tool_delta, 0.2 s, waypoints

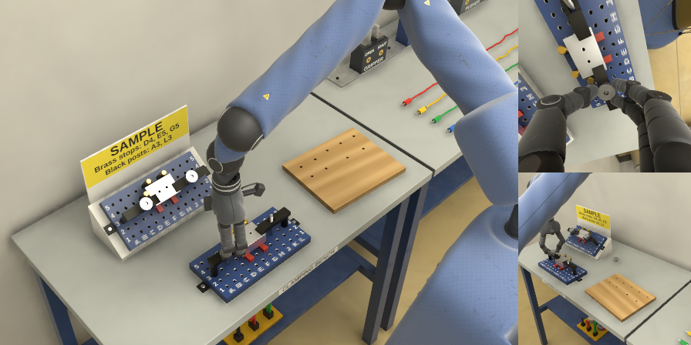R -61 1197 1009, 0 100 -1, 30 -1 -95, 21, tips 0 -22 176, 15 21 178, -15 21 178. Base. Camera 2155, 1 70 72, 100 -1 0

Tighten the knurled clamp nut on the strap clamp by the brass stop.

R502500499500500592486t500513495i500490497m500490497 B500500500
